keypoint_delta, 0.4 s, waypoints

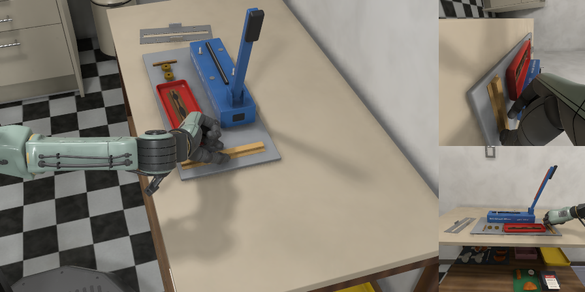R -4 807 823, 72 65 24, -31 -1 95, 11, tips 20 35 148, 21 78 150, 8 53 90, -13 48 79. Camera 838, -1 69 72, 100 1 0

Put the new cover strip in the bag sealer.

R500507500500499500500499500t500500500i500500500m500500500r500500500
